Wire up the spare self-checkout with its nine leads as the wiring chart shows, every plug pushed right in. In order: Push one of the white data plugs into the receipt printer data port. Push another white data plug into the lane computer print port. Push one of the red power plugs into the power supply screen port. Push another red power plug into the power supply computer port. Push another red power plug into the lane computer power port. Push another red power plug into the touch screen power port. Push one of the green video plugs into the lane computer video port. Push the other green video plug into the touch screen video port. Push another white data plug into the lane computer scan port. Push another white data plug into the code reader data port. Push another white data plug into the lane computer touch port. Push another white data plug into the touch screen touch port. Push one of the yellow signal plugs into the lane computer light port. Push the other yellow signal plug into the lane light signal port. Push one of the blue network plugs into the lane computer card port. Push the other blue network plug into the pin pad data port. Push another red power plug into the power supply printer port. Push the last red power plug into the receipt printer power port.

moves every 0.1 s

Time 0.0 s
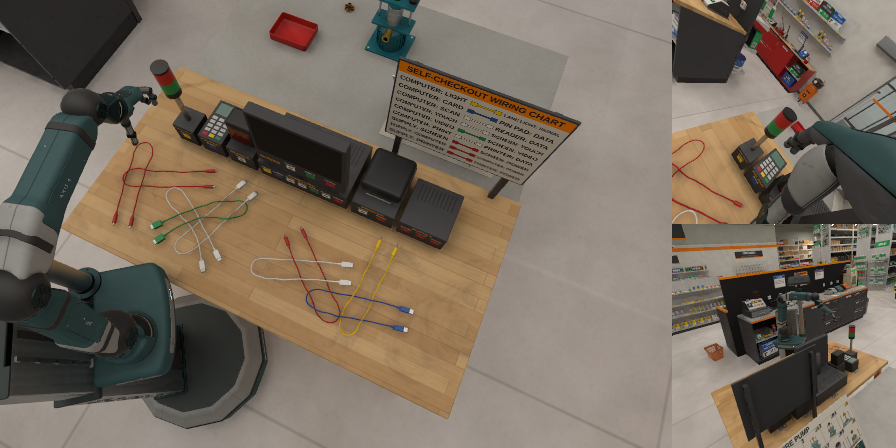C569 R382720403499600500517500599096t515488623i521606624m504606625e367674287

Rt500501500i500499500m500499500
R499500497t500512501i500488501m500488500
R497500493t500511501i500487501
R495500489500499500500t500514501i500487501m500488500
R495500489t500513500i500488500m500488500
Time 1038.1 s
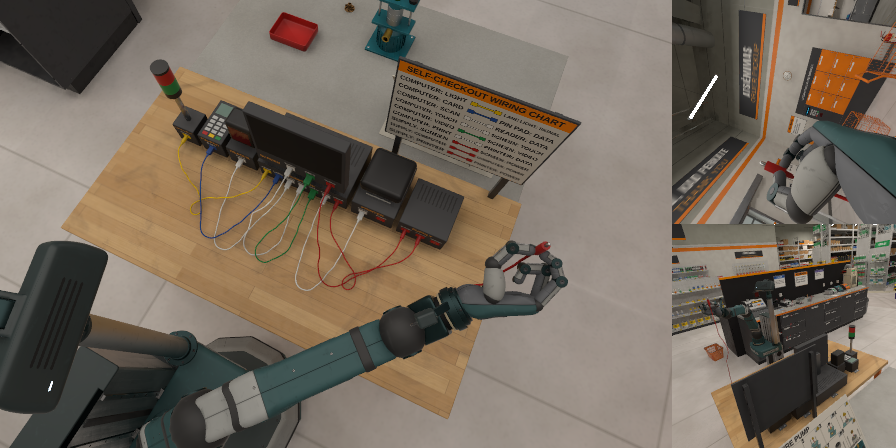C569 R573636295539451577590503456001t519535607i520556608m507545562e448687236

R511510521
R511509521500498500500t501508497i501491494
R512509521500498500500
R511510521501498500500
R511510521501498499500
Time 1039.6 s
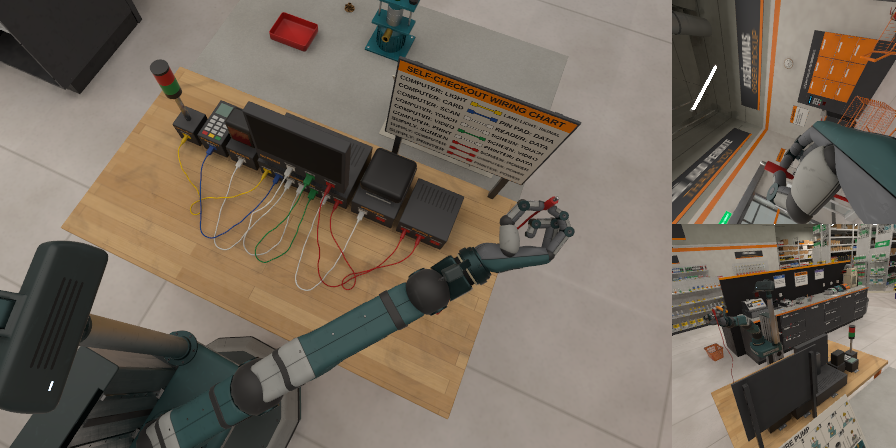C569 R584646315534450580593503463001t519535607i519556608m507545562e466706249

hold
hold
hold
hold
hold
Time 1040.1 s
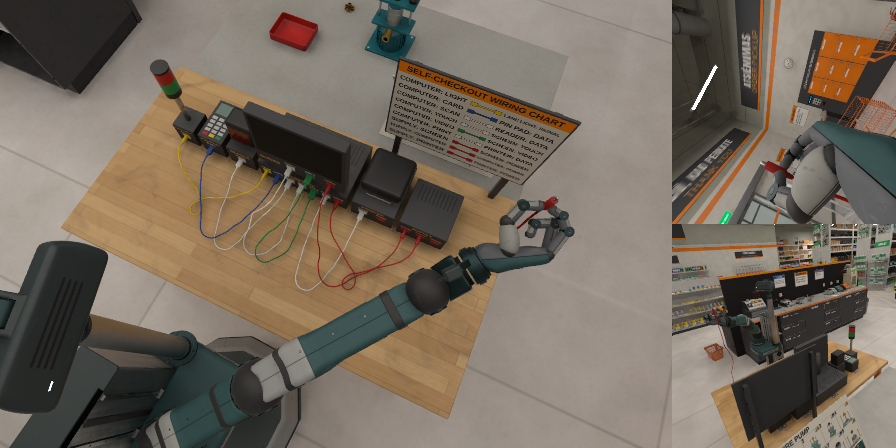C569 R584646315534450580593503463001t519535607i519556608m507545562e466706249

hold
hold
hold
hold
hold
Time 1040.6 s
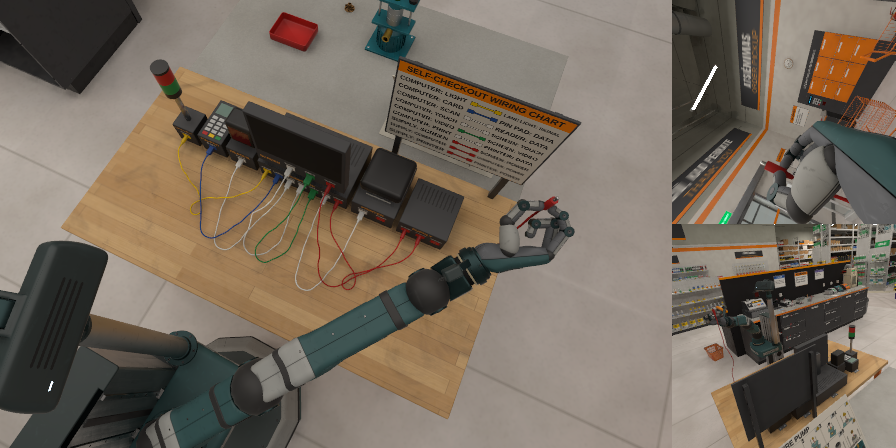C569 R584646315534450580593503463001t519535607i519556608m507545562e466706249

hold
hold
hold
hold
hold
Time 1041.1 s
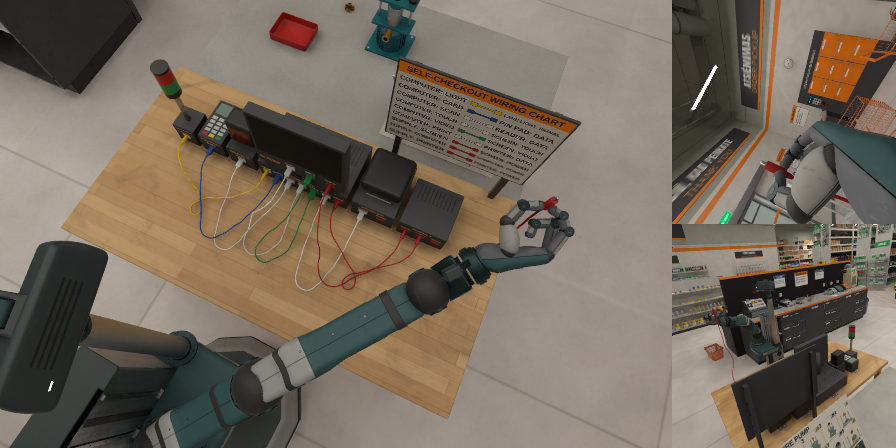C569 R584646315534450580593503463001t519535607i519556608m507545562e466706249

hold
hold
R499507497
R498516493500501500500
R496527486500502500500
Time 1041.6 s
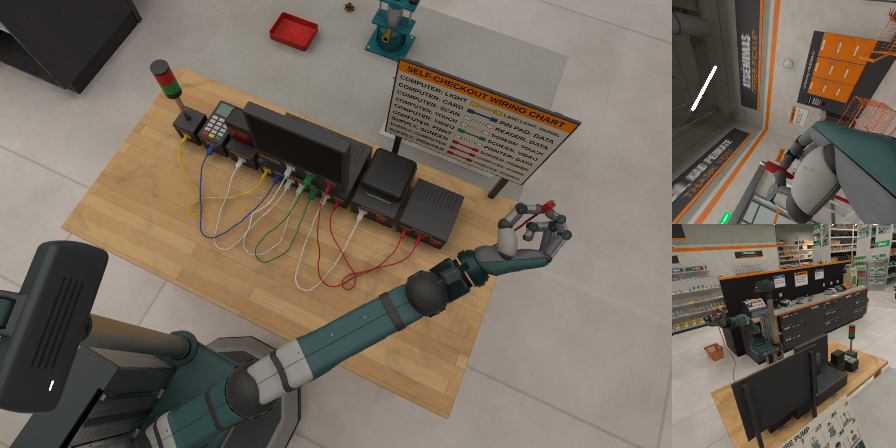C569 R583649314534450579593503462001t519535607i519556608m507545562e463702247

R494534480500502500500
R492535472501503500500t501510495i502490493
R491531466502503500500t501511494i503489492
R490526461503503500500t501513493i503487491
R489523459504504499500t501515492i503486490
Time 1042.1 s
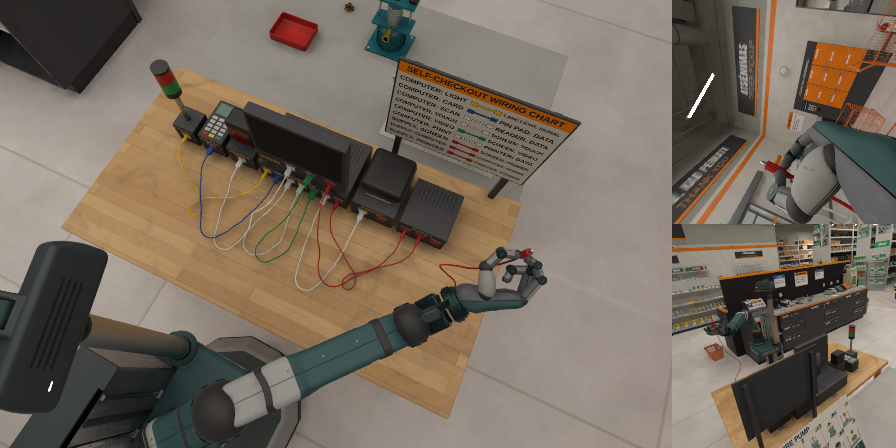C569 R580665299538448576591504458001t519535607i519555608m507545562e453690239

R489521458504504499500t501516491i504485489
R489522458504504499500t501517490i504484488
R490525460504504499500
R491529463504503499500
R493534467504503499500
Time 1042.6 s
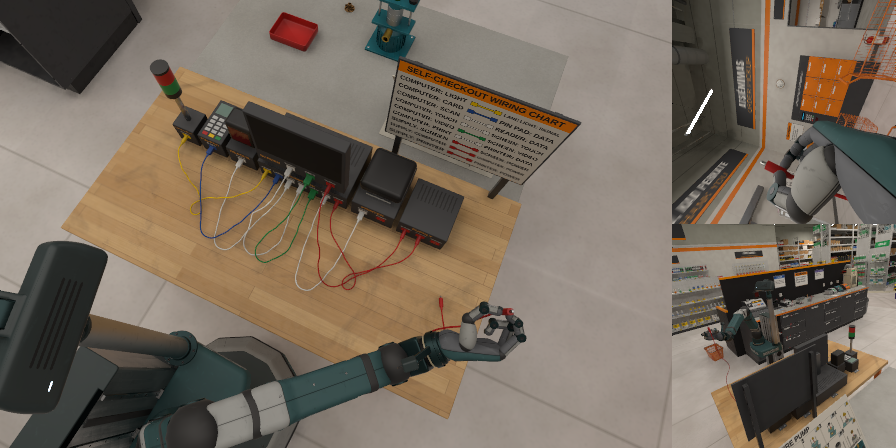C569 R574678278542442570588506452001t519535607i519556608m507545562e447685232

R494538470504503499500
R495541474503502500500
R495543477503502500500
R495544479503502499500
R495545479503502499500
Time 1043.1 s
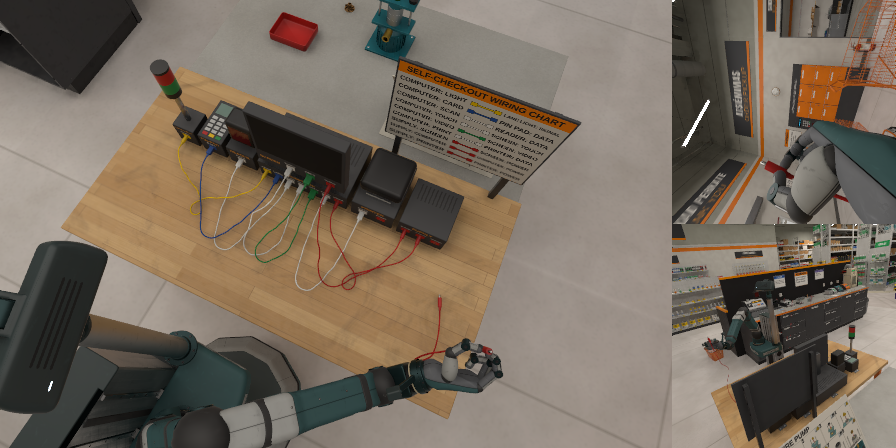C569 R571699264544438565586508449001t519535607i519556608m507545562e450686229

R495544479503502499500
R495544478503502499500
R496542479503502499500
R496539481503502499500
R496531485t501515492i504485490
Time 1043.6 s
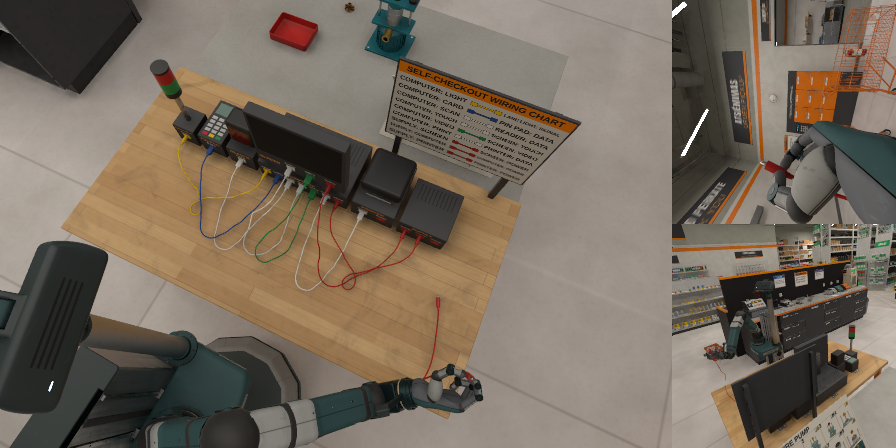C569 R568720254546434560584509446001t519535607i519556608m507545562e459692228

R497521490502501500500t500511494i502489492
R499510495t500508497i502492495
R500503498
Rt500508496i499491494
hold
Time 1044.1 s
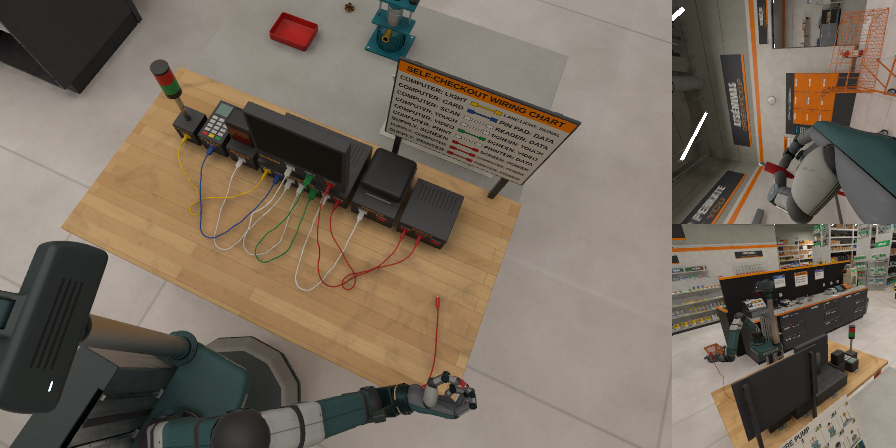C569 R568726251546433559584510446001t519534607i520556608m507545562e462695228

hold
hold
hold
hold
R498503506497501501500
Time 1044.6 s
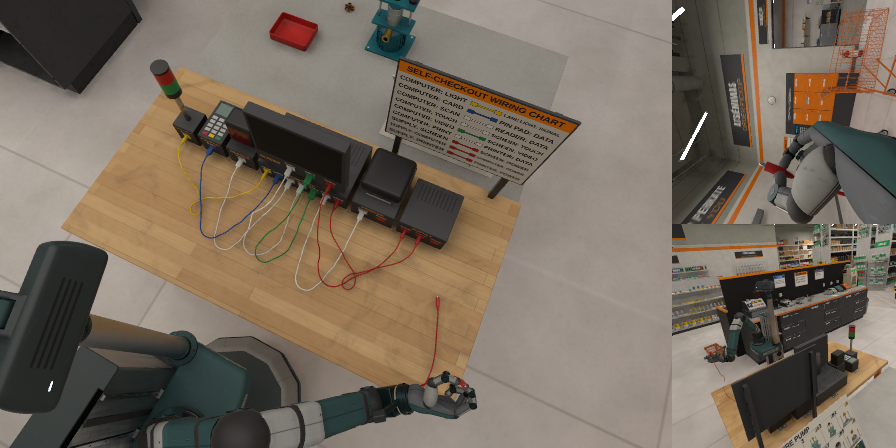C569 R568726251546433559584510446001t519534607i520556608m507545562e462695228

R496506514493501502500
R493509525488502503500
R492512532484502503500
R491514537482501503500
R490515539481501504500
